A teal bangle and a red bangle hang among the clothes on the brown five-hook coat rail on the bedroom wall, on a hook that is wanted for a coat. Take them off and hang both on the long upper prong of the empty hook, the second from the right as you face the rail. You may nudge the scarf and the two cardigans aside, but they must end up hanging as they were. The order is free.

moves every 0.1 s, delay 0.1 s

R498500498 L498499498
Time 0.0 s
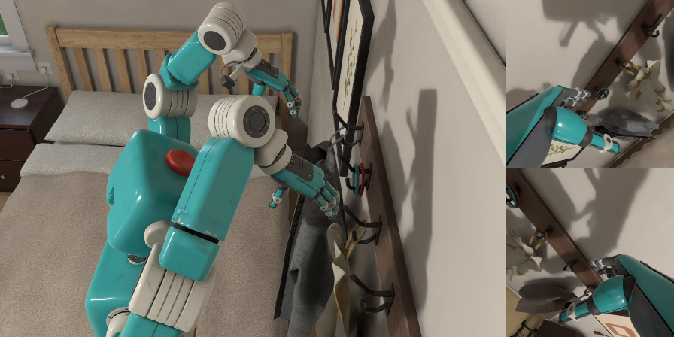C541 R518619365500600500600500494063t510492581i514569582m503570583r492570580l481569568e477617331 L509619420500600500400500506063t510508581i514431582m503430583r492430580l481431568e462624438

Lt500501500i500498500
Lt500505498i500493497m500496498r500498499
Lt500511494i500488493m500490494r500493496l500496498
Lt499514491i500482488m500487492r500487492l499492494
Lt500512490i500489491m500488492r500486491l498488490
Li500492493m500491493r500491494l498489489
Li500496496r500494495
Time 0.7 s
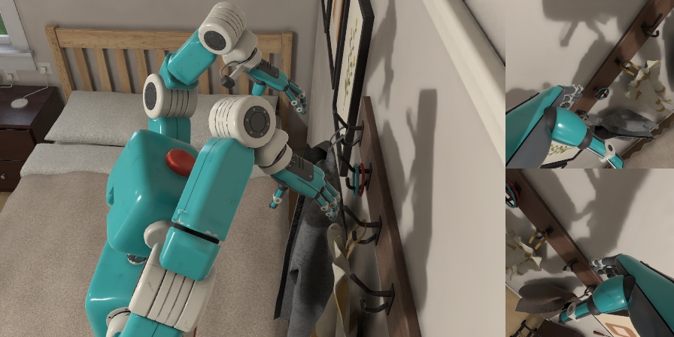C541 R518619365500600500600500494063t510492581i514569582m503570583r492570580l481569568e478617331 L509619420500600500400500506063t509522573i514415574m503418575r492418573l481424562e462624438

Li500498498m500497498l500496495
Lt500500501i500502501m500501501r500500499l500499499
L499503500499499497500t500495506i500512508m500511508r500511508l501504505
L502507503497497493500t500490508i500508506m500508506r500507506l501504504
L505512506495495489500t500494505i500502502m500501500r500505504l501504504
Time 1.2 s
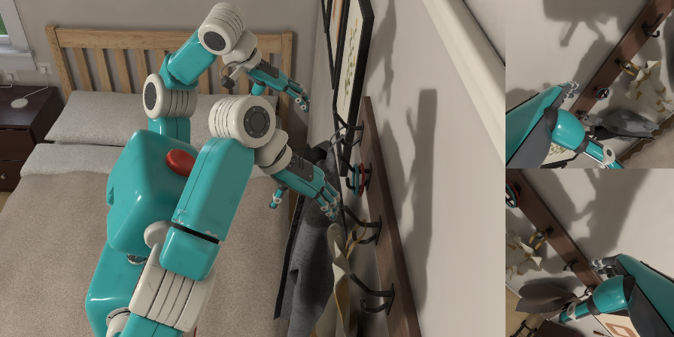C541 R518619365500600500600500494063t510492581i514569582m503570583r492570580l481569568e478617331 L509620420501600499400501506063t510523572i514416573m503415574r492415571l480419557e462625439

L508515508493494486500t500500499i500504502m500504502r500504502l501504504
L509517509492493485500t500502499
L509517508492493484500t500499500m500504503
L510518508492493484500
L510518507492493484500t500497502
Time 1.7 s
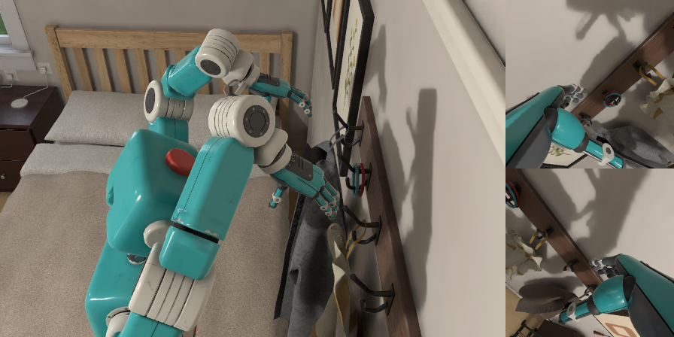C541 R518619365500600500600500494063t510492581i514569582m503570583r492570580l481569568e478617331 L515628425526596489404526493063t510518576i514424578m503423579r492423576l482425563e459636450

L510518507493493484500t500497502m500501500
L510518508493493484500t500494502i500503501m500503501
L510518508492493484500t500499500i500500501m500500501
L510518508492493484500t500497501m500501500
L510519508492493483500t500492503i500503501m500502501
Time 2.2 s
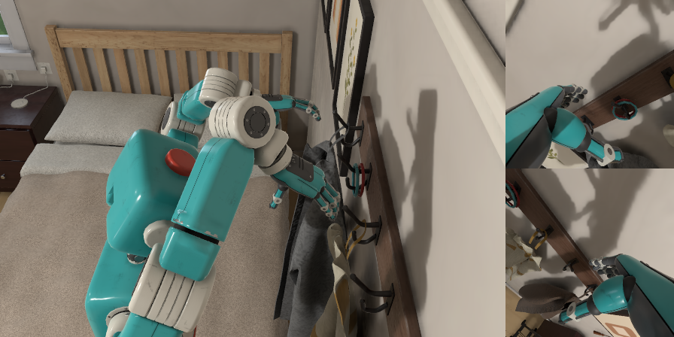C541 R518619365500600500600500494063t510492581i514569582m503570583r492570580l481569568e478617330 L522637429555581481417550476063t510512578i514425579m503425579r492423576l482426563e465657459

L511520508492493483500t500501500i500500499m500499500
L511520508492493484500e522556486
L511520509492493485500i500498499
L511520509492492484500i500499500
L511521509492492484500
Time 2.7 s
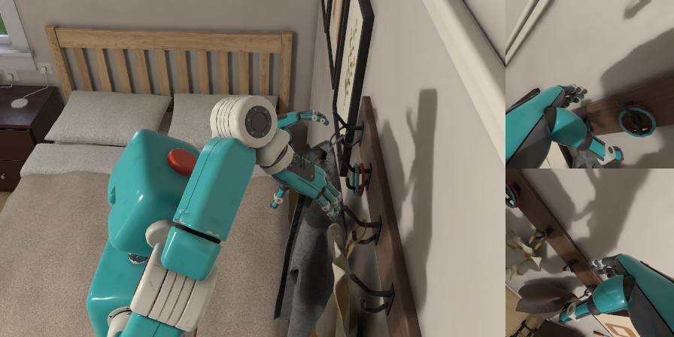C541 R518619365499600500600501494063t510492581i514569582m503570583r492570580l481569568e477617330 L530647435579558478439567458063t510513579i514424578m503424580r492423576l482426563e478687455

L511521509492493484500
L512521509492493484500
L511521504492492484500
L510520496492492484500
R498500498 L508518484492493484500
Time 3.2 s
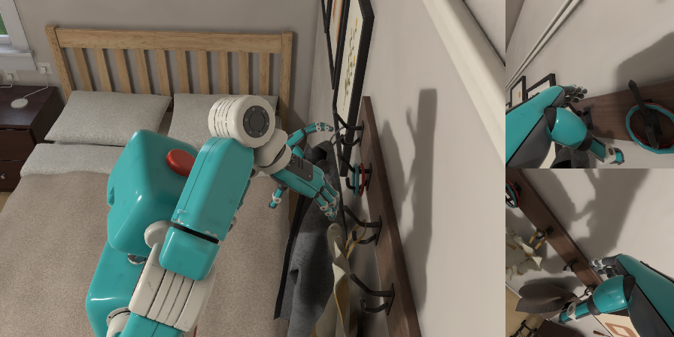C541 R518619365500600499600500494063t510492581i514569582m503570583r492570580l481569568e477617331 L537658440594529484467573440063t510514578i514424578m503423580r492423576l482426563e477710437

L507517473492493484500e498523442
L504513471493494486500e495515448
L501509476495495490500e494508460
L500505485497497494500e497504476
L499502494499499497500
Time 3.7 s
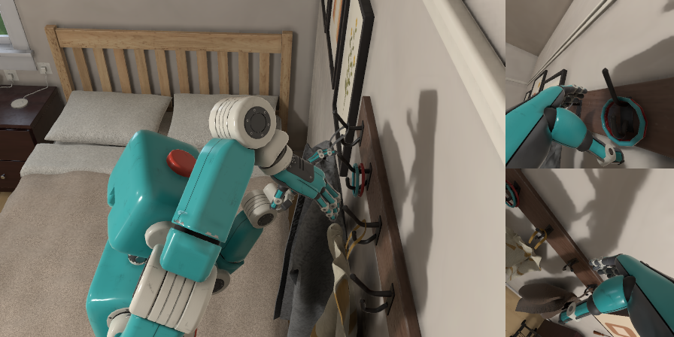C541 R518619364500600500600500494063t510492581i514569582m503570583r492570580l481569568e477617330 L541665429600503493493570429063t510514578i514424578m503423580r492423576l482426563e475721411

hold
hold
hold
hold
hold
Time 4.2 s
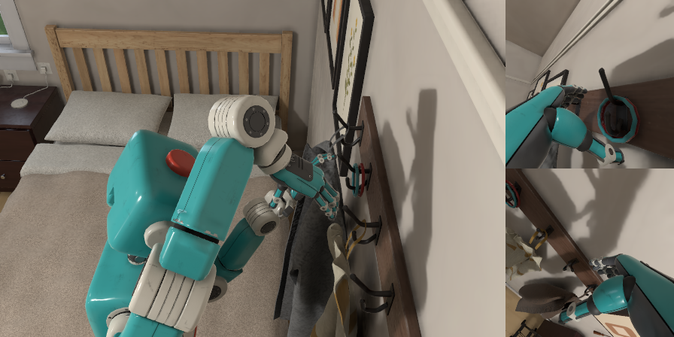C541 R518619365500600499600500494063t510492581i514569582m503570583r492570580l481569568e477617331 L541666428600500494496569428063t510514578i514424578m503423580r492423576l482426563e475722408

L497499497
L496499497
hold
hold
L498499499
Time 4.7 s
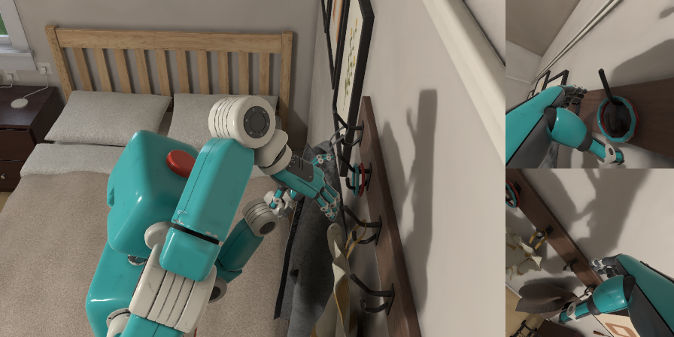C541 R518619365500600500600500494063t510492581i514569582m503570583r492570580l481569568e477617331 L541666427600500494496569428063t510514578i514424578m503423580r492423576l482426563e474722408

hold
L499499499
L505498497500500499500
L512496496500499498500e513496499
L518496496e516495502
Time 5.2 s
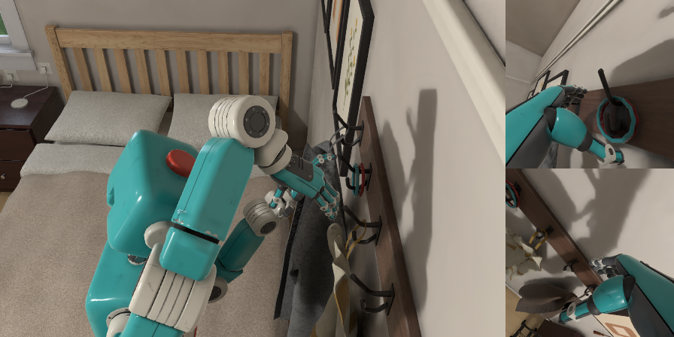C541 R518619365500600500600500494063t510492581i514569582m503570583r492570580l481569568e477617331 L542665427600500494496569428063t510514578i514424578m503423580r492423576l482426563e475721407

L519497497500499499500e516495504
L517498497e514495504
L513499498e511496505
L507499499e507497504
hold
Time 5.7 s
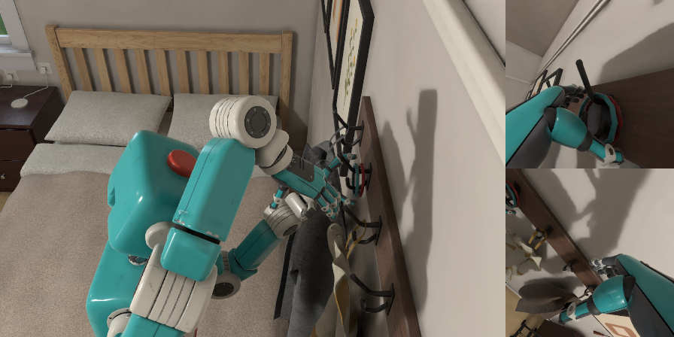C541 R518619365499600500600500494063t510492581i514569582m503570583r492570580l481569568e477617331 L552664426600498496498569428063t510514578i514424578m503423580r492423576l482426563e482719409

L498499499
hold
hold
Lt499499501m500505502r500504502
Lt499493503m500506501r500506502
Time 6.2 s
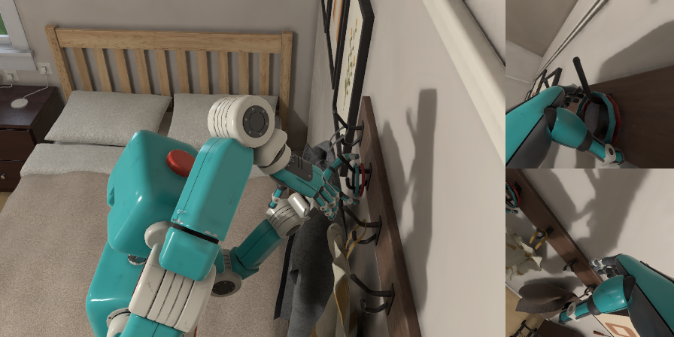C541 R517619365500600500600500494063t510492581i514569582m503570583r492570580l481569568e477617331 L552664426600498496498569428063t510514578i514424578m503423580r492423576l482426563e483719410

Lt500495502m500506501r500506502
Lt501495501m500505501r500506502
Lm500504501r500506501
Lt500498500m500504501r500506501
Lt500498501m500504501r500505501
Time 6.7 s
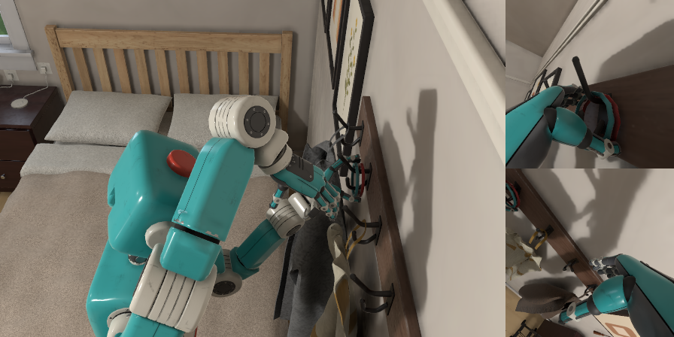C541 R518619365500600500600500494063t510492581i514569582m503570583r492570580l481569568e477617331 L553664426600498496498569428063t510508580i514424578m503432582r492432579l482426563e483719410

Lt500496501r500505501
Lt500494502r500505501
Lr500506501
Lt500492502
Lm500501501r501506500
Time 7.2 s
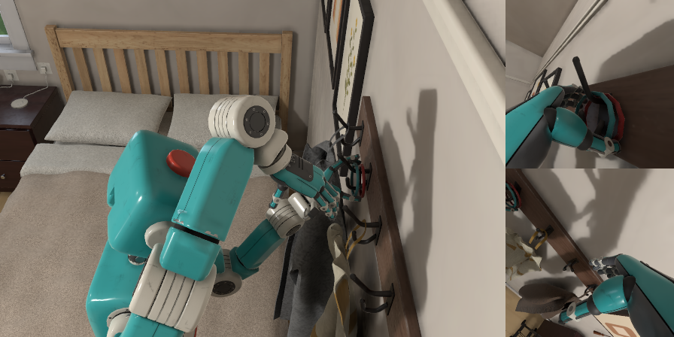C541 R518619365500600500600500494063t510492581i514569582m503570583r492570580l481569568e477617331 L553664426600498496498569428063t511507581i514424578m503435582r491436580l482426563e483719410

Lt500491502r502506500
Lt500490501m500502501
hold
hold
L497499499501500504500
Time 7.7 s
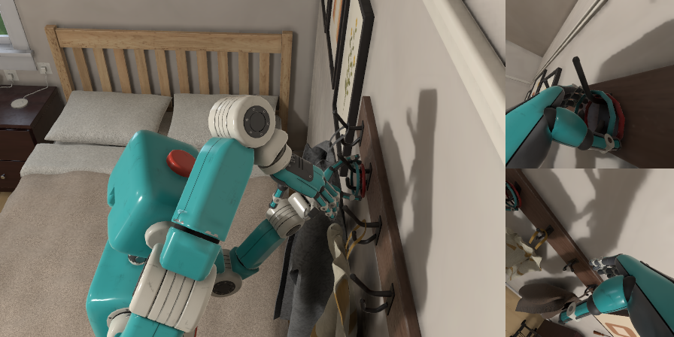C541 R518619365500600500600500494063t510492581i514569582m503570583r492570580l481569568e477617331 L553664426600498496498569428063t513505582i514424578m503435583r492436580l482426563e483719410

L497499499501501509500e503496519
L496498498501501513500
L496498499501501515500m500501499
L495498499501501516500m500500499
L495497498501501516500
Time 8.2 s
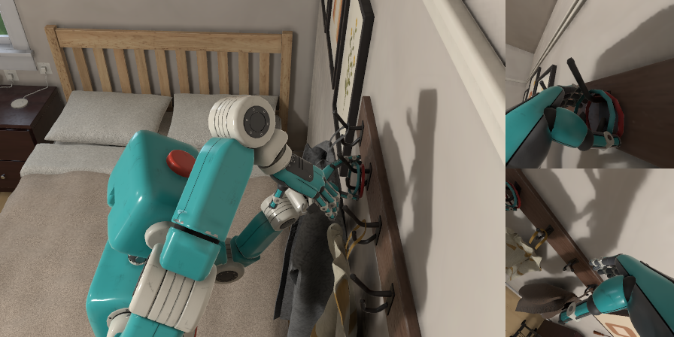C541 R518619365500600500600500494063t510492581i514569582m503570583r492570580l481569568e477617331 L552665426599515495486569429063t514503582i514424578m503434583r492435580l482426563e484717418

L495495497501501515500m500502500
L493491498501500514500m500504500r501508501
L488479499501500510500m500506500r501507501
L484467498501500506500e529470512
L480458495501501503500
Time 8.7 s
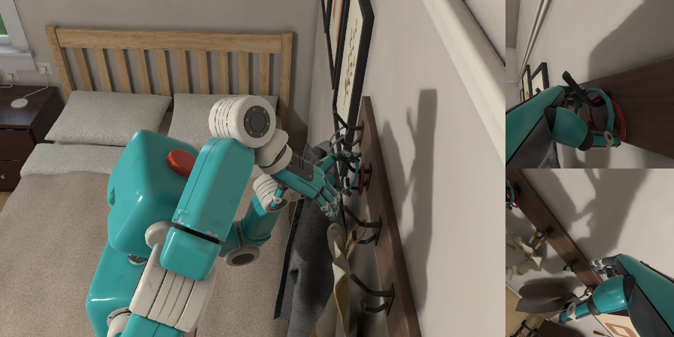C541 R518619365500600500600500494063t510492581i514569582m503570583r492570580l481569568e477617331 L549661426592540494468564430063t514503582i514424578m503435582r492435580l482426563e494709424

L479454489500502501500
L484454478500504498500
L490458467499505495500
L492471456499507493500
L492485449499509492500
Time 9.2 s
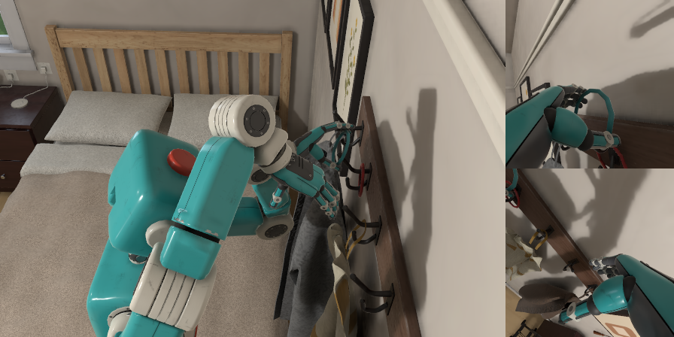C541 R518619365500600499600500494063t510492581i514569582m503570583r492570580l481569568e477617330 L542639418591539490465564432063t514503582i514424578m503435582r492435580l482426563e510687423

L491494445498509492500
L491498445498509492500e504500476
L491500445498509493500e503502478
L492502446498509493500e501503476
L491506447498509494500
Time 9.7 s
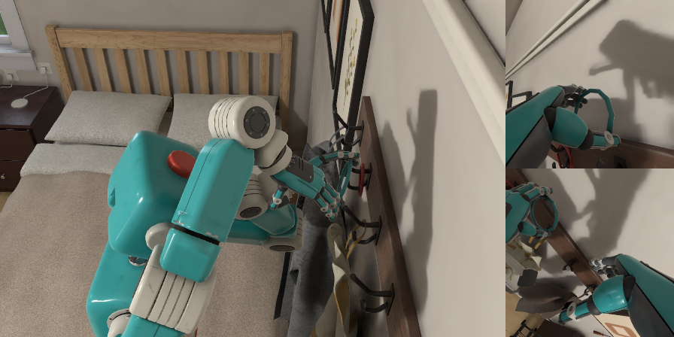C541 R518619365500600500600500494063t510492581i514569582m503570583r492570580l481569568e477617331 L538635389593526474464567436063t514503582i514424578m502435582r492435580l482426563e514683409

L491512448499507496500
L490522452500505499500
L489528457501503501500e494511484
L490526468501501502500e497503492
L492519479501500502500e500499497
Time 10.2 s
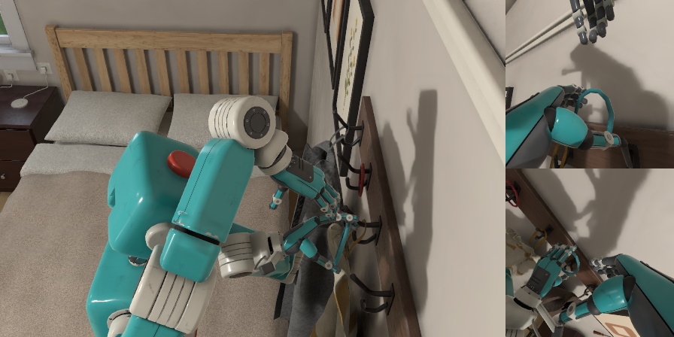C541 R518619364499600500600500494063t510492581i514569582m503570583r492570580l481569568e477617331 L534643363591521464460568439063t514503582i514424578m502435582r492435580l482426563e512687396

L495510490e500499499
hold
hold
hold
hold
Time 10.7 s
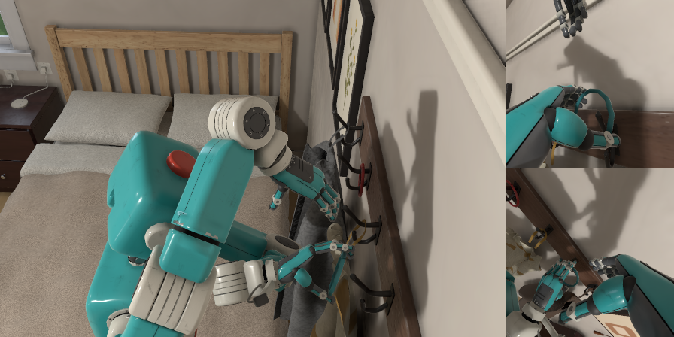C541 R518619364500600500600500494063t510492581i514569582m503570583r492570580l481569568e477617331 L533649357591523464459568439063t514503582i514424578m503435582r492435580l482426563e512687394

hold
L498500501
L498500502
hold
hold
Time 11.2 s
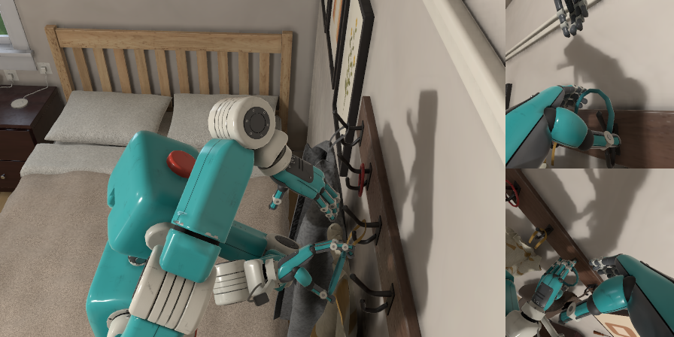C541 R518619364500600500600500494063t510492581i514569582m503570583r492570580l481569568e477617331 L533649358591523464459568439063t514503582i514424578m503435582r492435580l482426563e512687395

hold
L503501500501500504500e502496503
L508503500503500508500e503494504
L513506500504498512500e503494502
L517510499505496514500e501497499
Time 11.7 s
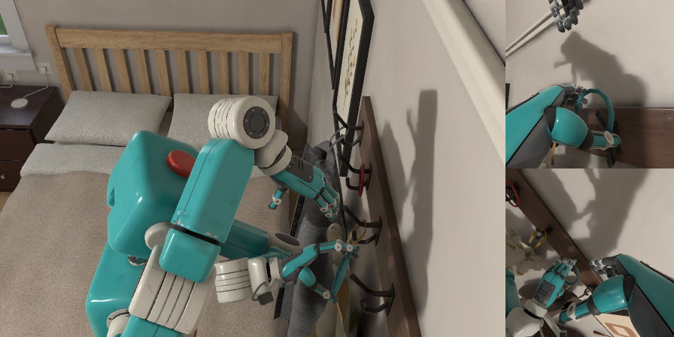C541 R518619364500600500600500494063t510492581i514569582m503570583r492570580l481569568e477617330 L535650357589528465455567441063t514503582i514424578m503435582r492435580l482426563e513685395

L518515498504493512500e498503496
L516520498503490510500e496508494
L512524498502489505500
L509524498500489500500
L506518498499492494500e498507503
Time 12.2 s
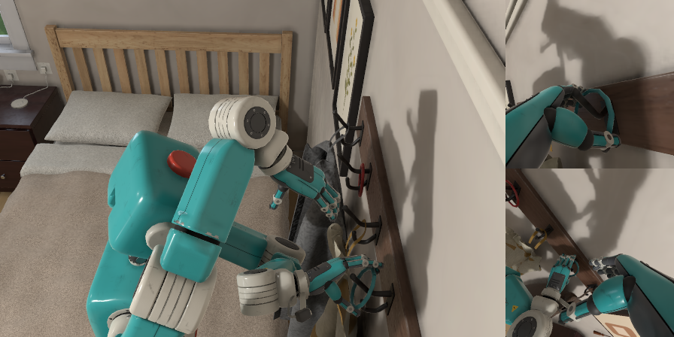C541 R518619364500600500600500494063t510492581i514569582m503570583r492570580l481569568e477617331 L544659357586547479451561438063t514503582i514424578m503435582r492435580l482426563e512687393

L504511499498495489500e501502508
L503506501498497486500e499505506
L504504501498497486500e496510502
L505502500498496487500
L506501499498495487500
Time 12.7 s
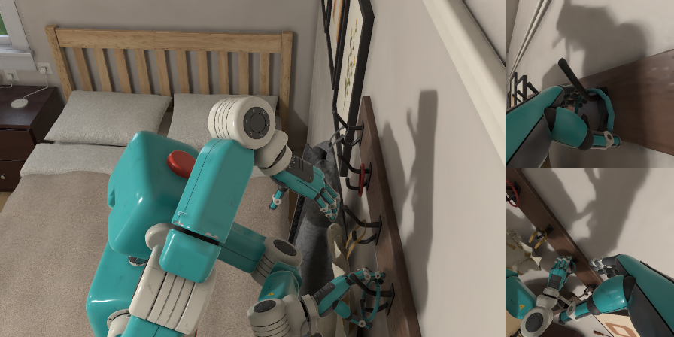C541 R518619364500600500600500494063t510492581i514569582m503570583r492570580l481569568e477617331 L548665356595530487470567432063t514503582i514424578m502435582r492435580l482426563e510691395

L505500499499496489500
L503500500500497492500e502496500
L501500500500498496500
hold
L498499501m500500501
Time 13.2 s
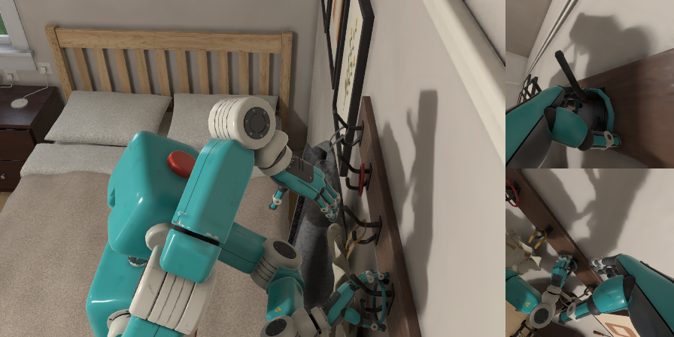C541 R518619364500600500600500494063t510492581i514569582m503570583r492570580l481569568e477617331 L551665356599513493486569429063t514503582i514424578m502435582r492435580l482426563e510691395

Lm500501501
hold
Lm501503502
hold
L500500501
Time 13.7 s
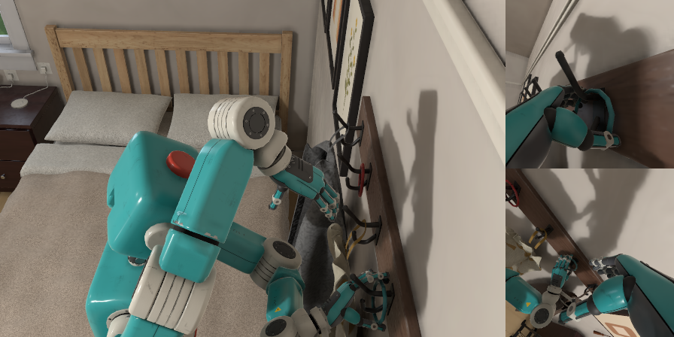C541 R518619364500600500600500494063t510492581i514569582m503570583r492570580l481569568e477617331 L551665356599513494486569429063t514503582i514424578m502434583r492435580l482426563e510691395

hold
hold
hold
Lt499497500m500502500r501504501
L500500501t499500500m500501500r500500501
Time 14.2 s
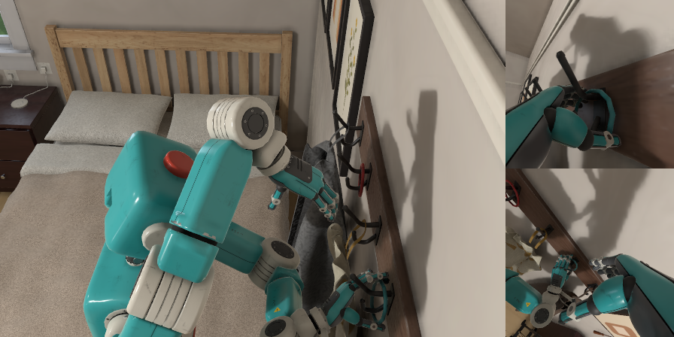C541 R517619364500600500600500494063t510492581i514569582m503570583r492570580l481569568e478617331 L551665356599513494486569429063t514503582i514424578m503434583r492435580l482426563e510691395

L500500501499500500500t500502500i500498498m500498500r500498500l500498498
L499499501t499504500i500495497m500495500r500496500l500497497
L499499501500500500500t499508498i500493496m500490497r500491497l500496496
L497499502t497510496i500498499m500488496r500490496l500498498
L487497503500501500500t497507496i500503502m500489495r500494497l499499499
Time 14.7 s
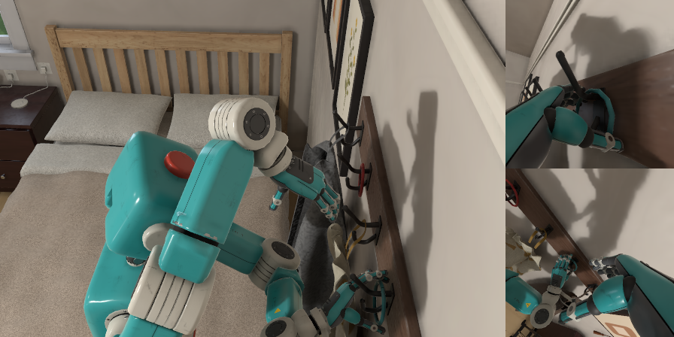C541 R518619364500600500600500494063t510492581i514569582m503570583r492570580l481569568e478617331 L551665356599513494487569429063t514508581i514420576m503431583r492429579l482424562e510691395

L476494504500502499500t497503498i500506504m500497498l499500500e497506501
L472485505499507497500m500501500e496509503
L475477506498512495500e497509507
L479472507498515493500i500501500e501503511
L483469509498516493500l500499500
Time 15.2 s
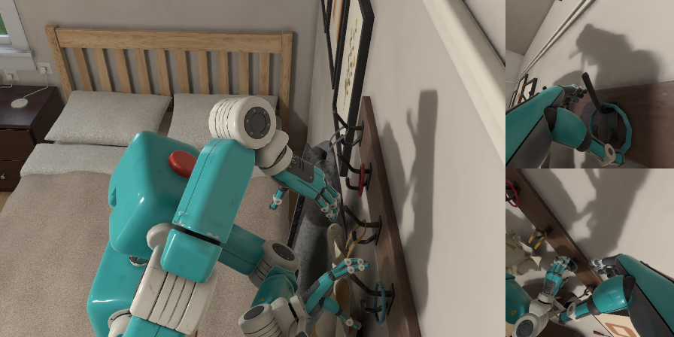C541 R518619364500600500600500494063t510492581i514569582m503570583r492570580l481569568e477617331 L542659358598509484482569430063t510515578i514424579m503423579r492423576l481425563e509694396

L488463516499514494500
L494459523499510495500
L500460532l500501501e509481521
L504466540500499499500e507482526
L506479546500495499500e501492533
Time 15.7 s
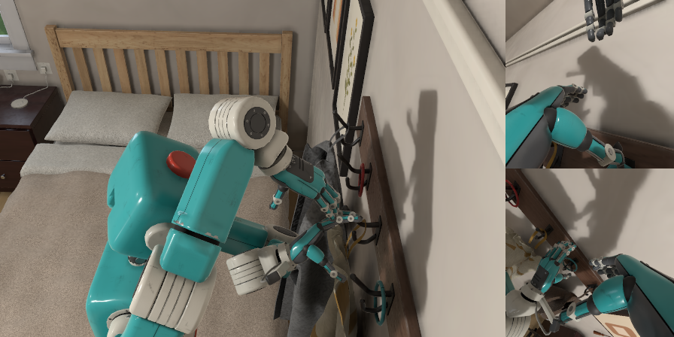C541 R518619364499600500600500494063t510492581i514569582m503570583r492570580l481569568e477617331 L538640367593500464474569433063t510515578i514424578m503423579r492423576l481425563e513688404

L507491551500493499500e494501540
L507498554500492499500e488506543
L507500554499492500500e484507543
L507501553499492500500e479507542
L507503552500492500500e474507541
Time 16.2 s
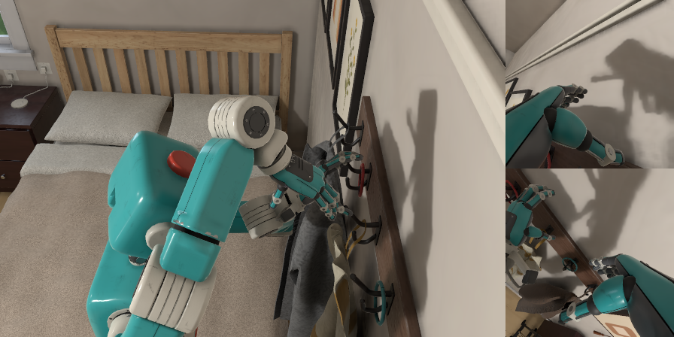C541 R518619365500600500600500494063t510492581i514569582m503570583r492570580l481569568e477617331 L543635397597499476483569430063t510515578i514424578m503423579r492423576l481426564e507688429

L506510551500494499500e465510542
L503518549500496500500
L500527544500498500500
L498533537
L498542523
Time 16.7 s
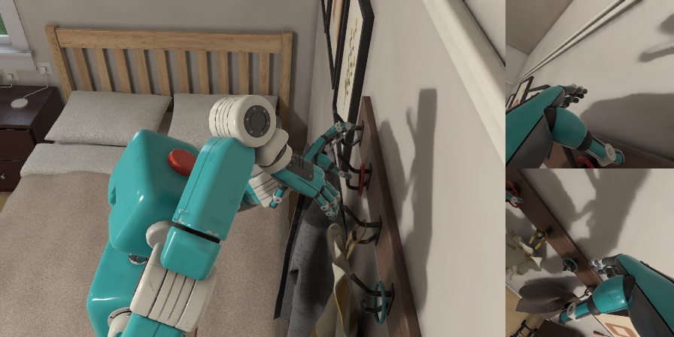C541 R518619365500600500600500494063t510492581i514569582m503570583r492570580l481569568e477617330 L546642422599499483489569429063t510515578i514424578m503423579r492423576l481426564e489693446

L502548509
L512542499e486526484
L521530495e503517484
L524516494e513508487
L520505495
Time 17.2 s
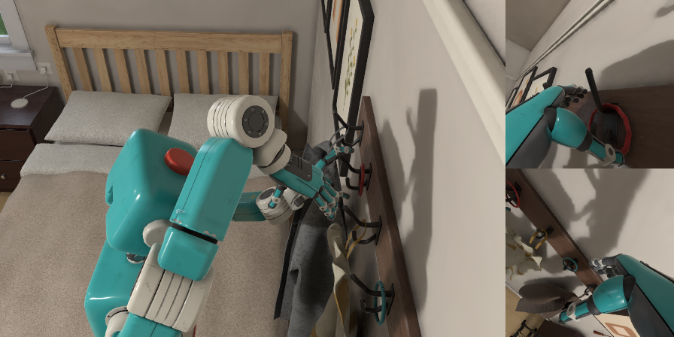C541 R517619365500600500600500494063t510492581i514569582m503570583r492570580l481569568e478617330 L550663427599498483489569429063t510515578i514424578m503423579r492423576l481426564e476705443

L510500497
L501499498
hold
hold
hold
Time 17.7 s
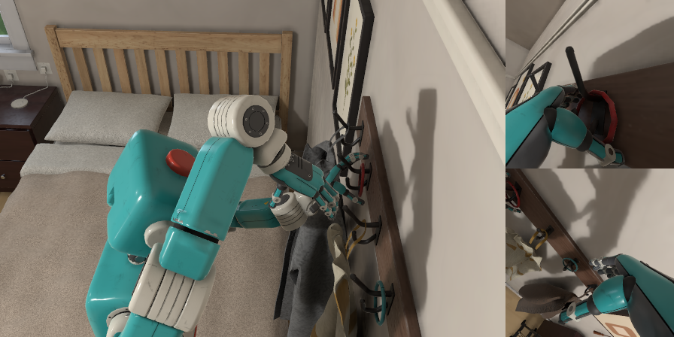C541 R517619365500600499600500494063t510492581i514569582m503570583r492570580l481569568e477617331 L556664426599499484489569429063t510515578i514424578m503423579r492423576l481426564e480706440

hold
hold
L498499497
Lm500501500
L498499497
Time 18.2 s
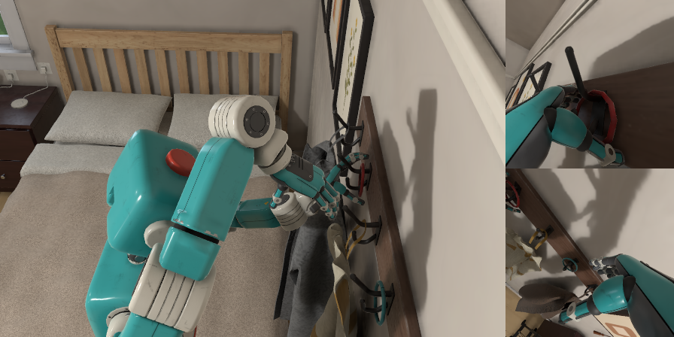C541 R518619365500600500600500494063t510492581i514569582m503570583r492570580l481569568e477617330 L556664426599499484489569428063t510515578i514424578m503423579r492423576l481426564e480706440

hold
hold
Lm500502502r500502502
Lt499497502r500506502
Lt500491503r500506502
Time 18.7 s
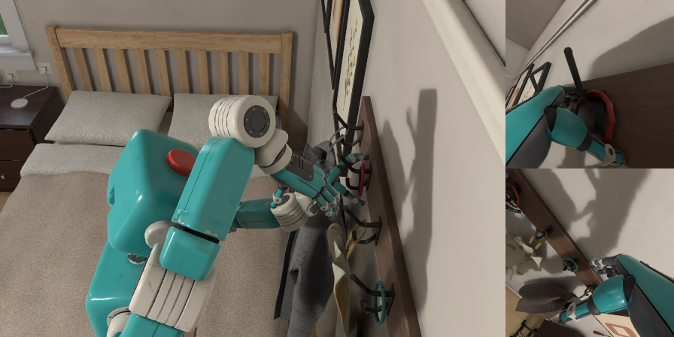C541 R518619365500600500600500494063t510492581i514569582m503570583r492570580l481569568e477617330 L556664426599499484489569428063t510515578i514424578m503424579r492424577l481426564e480706440

Lt500493502m500502502r500506502
Lt501493502m500506501r500506501
Lr500506501
Lt500498501m500506501r500505501
Lt499501500r500506501
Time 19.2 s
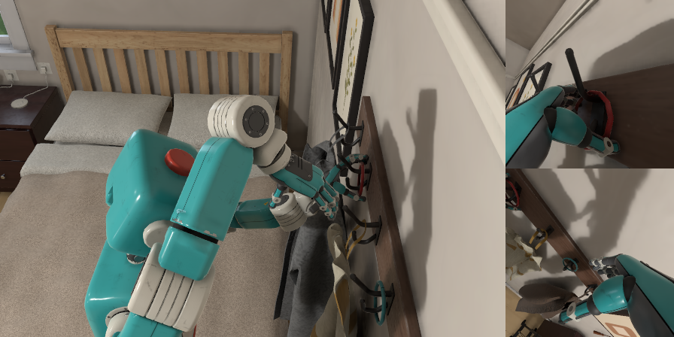C541 R517619365500600500600500494063t510492581i514569582m503570583r492570580l481569568e478617330 L556664426599499484489569428063t510506581i514424578m503427581r492434580l481426564e480706440

Lt499502499r500506501
Lr501506501
Lt499499500r501506500
Lt500497501
Lr501503500
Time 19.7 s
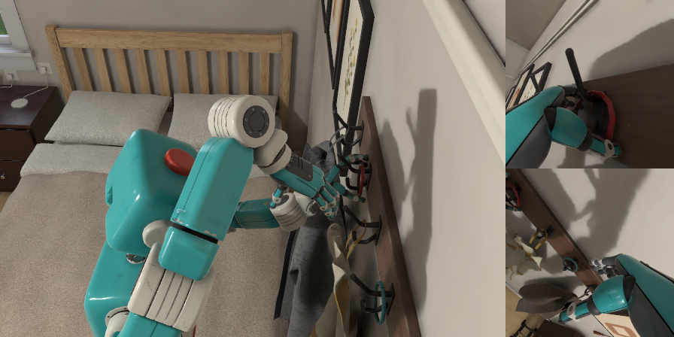C541 R518619365500600500600500494063t510492581i514569582m503570583r492570580l481569568e478617330 L556664426599498484489569428063t510509580i514424578m503427581r492439580l481426564e481706440

L499499498500500502500
L497499498501499505500
L495499498501497508500
L494498498502496510500r499497500
L492498498502496511500r498496500
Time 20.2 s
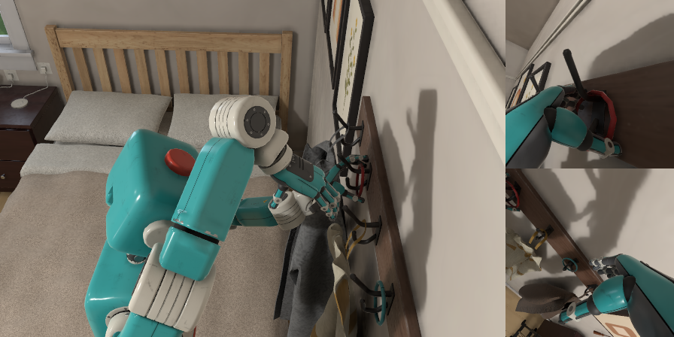C541 R518619365499600500600501494063t510492581i514569582m503570583r492570580l481569568e478617330 L555665426599505486486569429063t510509581i514424578m503429582r493439580l481426564e481705442

L491499498502496512500r497495500
L491499498502497511500t500499500
L493499499501498508500r500501500
L496499499501498505500r501503500
L498499498r502503500
